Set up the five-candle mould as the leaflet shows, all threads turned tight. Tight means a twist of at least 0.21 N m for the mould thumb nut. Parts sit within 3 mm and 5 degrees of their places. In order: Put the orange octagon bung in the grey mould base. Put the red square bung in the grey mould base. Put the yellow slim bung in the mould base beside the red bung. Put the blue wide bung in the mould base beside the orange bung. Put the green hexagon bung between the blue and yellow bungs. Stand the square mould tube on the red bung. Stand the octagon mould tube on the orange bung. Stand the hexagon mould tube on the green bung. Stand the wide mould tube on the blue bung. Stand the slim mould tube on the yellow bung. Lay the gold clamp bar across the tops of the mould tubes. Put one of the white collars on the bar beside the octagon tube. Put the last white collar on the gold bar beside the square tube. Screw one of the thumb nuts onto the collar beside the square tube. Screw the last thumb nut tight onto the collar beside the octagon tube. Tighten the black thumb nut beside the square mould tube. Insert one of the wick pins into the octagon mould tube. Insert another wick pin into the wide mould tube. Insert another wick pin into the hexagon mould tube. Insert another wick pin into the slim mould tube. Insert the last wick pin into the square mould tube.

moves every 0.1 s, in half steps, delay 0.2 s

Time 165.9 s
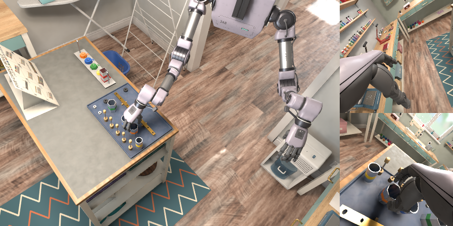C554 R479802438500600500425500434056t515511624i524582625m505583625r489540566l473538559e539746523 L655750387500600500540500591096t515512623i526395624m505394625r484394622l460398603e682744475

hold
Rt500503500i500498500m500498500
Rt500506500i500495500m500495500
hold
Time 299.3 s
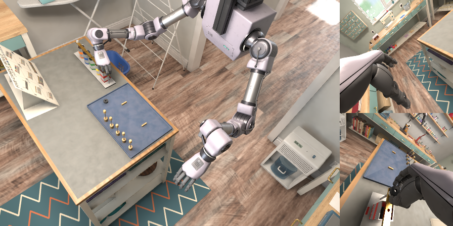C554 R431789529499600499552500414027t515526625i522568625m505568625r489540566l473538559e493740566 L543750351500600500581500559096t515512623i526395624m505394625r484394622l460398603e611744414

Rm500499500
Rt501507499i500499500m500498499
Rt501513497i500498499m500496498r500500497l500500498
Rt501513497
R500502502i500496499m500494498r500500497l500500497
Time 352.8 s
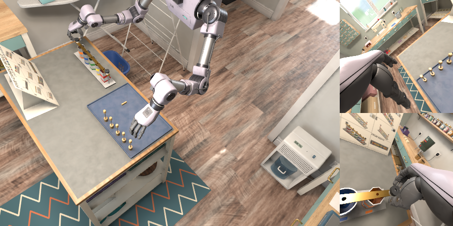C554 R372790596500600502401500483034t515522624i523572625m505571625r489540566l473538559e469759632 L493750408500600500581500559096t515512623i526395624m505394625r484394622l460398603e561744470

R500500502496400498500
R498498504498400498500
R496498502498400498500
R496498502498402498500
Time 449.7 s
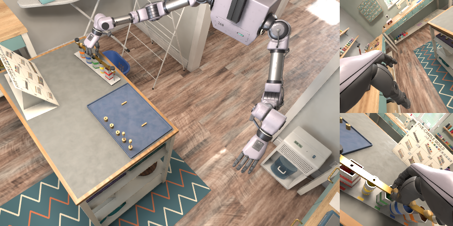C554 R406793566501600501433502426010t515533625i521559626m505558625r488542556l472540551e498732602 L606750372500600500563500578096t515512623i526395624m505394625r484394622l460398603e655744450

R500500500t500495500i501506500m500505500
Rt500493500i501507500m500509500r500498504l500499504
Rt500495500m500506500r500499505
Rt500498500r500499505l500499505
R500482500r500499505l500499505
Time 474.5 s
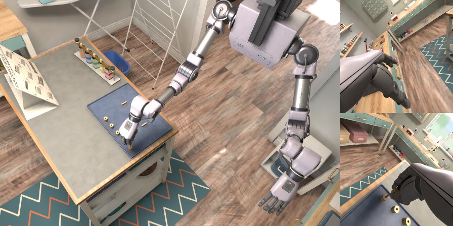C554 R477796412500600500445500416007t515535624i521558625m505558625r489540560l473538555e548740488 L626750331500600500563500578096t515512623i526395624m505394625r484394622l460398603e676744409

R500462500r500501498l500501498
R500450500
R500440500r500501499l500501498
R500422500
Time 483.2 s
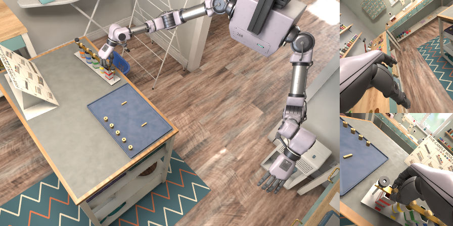C554 R431793543501600498433499426011t515533625i522559625m505559625r488543555l472541551e523733584 L629750352500600500563500578096t515512623i526395624m505394625r484394622l460398603e678744430

Rt500493500i501508500m500508500r500498505l500498504
Rt500495500i501506500m500506500r500499505l500499504
Rr500499505l500499504
R500490500r500499505l500499504
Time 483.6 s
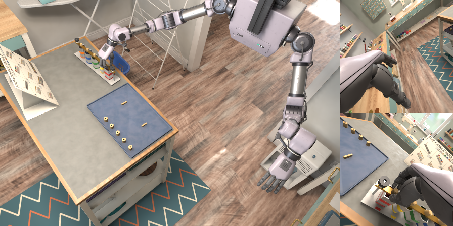C554 R431793543501600498433499426023t515528624i522565625m505566625r488542558l472539553e523733584 L629750352500600500563500578096t515512623i526395624m505394625r484394622l460398603e678744430

R500468500r500499504l500499504
R500444504r500499503l500499503
R500422510r500499502
R505420528
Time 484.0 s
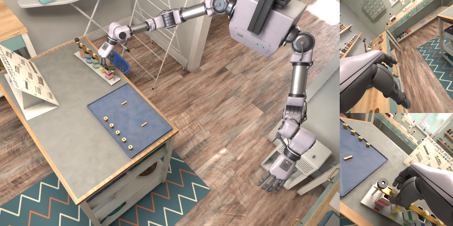C554 R431788543501600498433499426025t515526624i522567625m505567625r489541564l473538558e522732586 L629750352500600500563500578096t515512623i526395624m505394625r484394622l460398603e678744430

R512434558
R519456575
R518470569500500498500
R511482544
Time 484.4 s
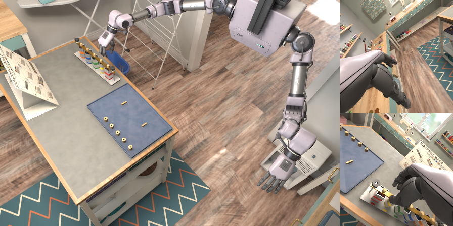C554 R433773552501600498433499426025t515526624i522567625m505567625r489540566l473538559e522719601 L629750352500600500563500578096t515512623i526395624m505394625r484394622l460398603e678744430

R505490520
hold
hold
hold
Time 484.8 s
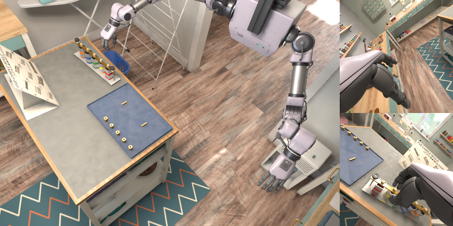C554 R435769560502600498433500426025t515526624i522567625m505567625r489540566l473538559e520697611 L629750352500600500563500578096t515512623i526395624m505394625r484394622l460398603e679744430

hold
hold
hold
hold
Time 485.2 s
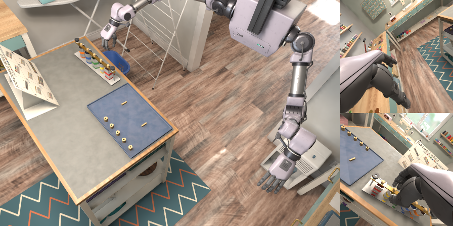C554 R435769560502600498433500426025t515526624i522567625m505567625r489540566l473538559e520697611 L629750352500600500563500578096t515512623i526395624m505394625r484394622l460398603e678744430

hold
hold
hold
hold
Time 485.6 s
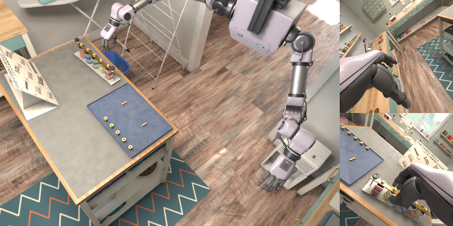C554 R435769560502600498433500426025t515526624i522567625m505567625r489540566l473538559e520697611 L629750352500600500563500578096t515512623i526395624m505394625r484394622l460398603e678744430

done
